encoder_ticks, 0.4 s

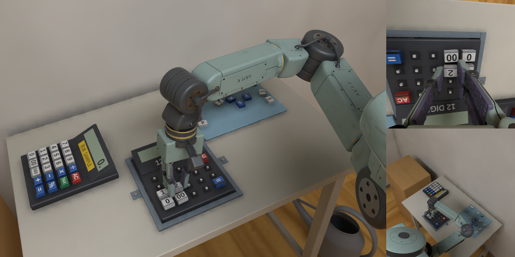R joints 17 99 -75 121 -76 90 -78, 507 315 868, -1 14 -99, -7 99 14, 24. Torso joints 569. Base. Camera -9 459 1510, 70 -26 -67, -38 -92 -4
2242,3177,1190,3420,1184,3069,1158,24,569,0,0,2048

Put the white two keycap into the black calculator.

2242,3178,1189,3421,1183,3068,1163,39,569,0,0,2048
